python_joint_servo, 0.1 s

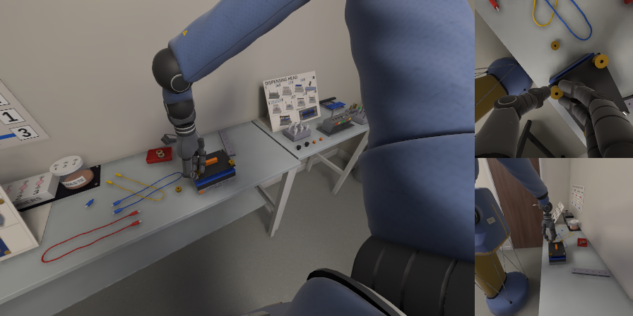R joints 131 23 -126 125 -55 20 -142, 603 -71 129, 0 -1 -100, 85 -53 0, 12, tips 0 -17 176, 15 18 178, -15 19 178. Torso joints 619. Base. Camera 133 -37 593, 69 -29 -66, -39 -92 0
arm.servo_j([2.279, 0.404, -2.201, 2.188, -0.963, 0.353, -2.470])
arm.gripper.move(0.012)
arm.move_thumb(0.000, -0.017, 0.176)
arm.move_index(0.015, 0.018, 0.178)
arm.move_middle(-0.015, 0.019, 0.178)
torso.move(0.619)
base.move(0.000, 0.000, 0.000)

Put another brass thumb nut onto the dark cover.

arm.servo_j([2.274, 0.404, -2.203, 2.189, -0.962, 0.346, -2.469])
arm.gripper.move(0.001)
arm.move_thumb(0.000, -0.005, 0.171)
arm.move_index(0.015, 0.008, 0.174)
arm.move_middle(-0.015, 0.007, 0.174)
